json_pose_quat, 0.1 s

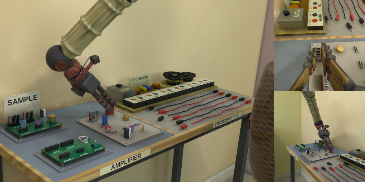R 696 -20 54, -28 -67 -69, -93 38 0, 12. Camera 131 1127 509, 35 -89 -30, -92 -39 6
{"arm": {"position": [0.696, -0.020, 0.054], "rotation": [0.330, 0.514, -0.761, 0.220], "gripper": 0.012}}

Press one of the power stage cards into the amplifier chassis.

{"arm": {"position": [0.695, -0.020, 0.054], "gripper": 0.000}}
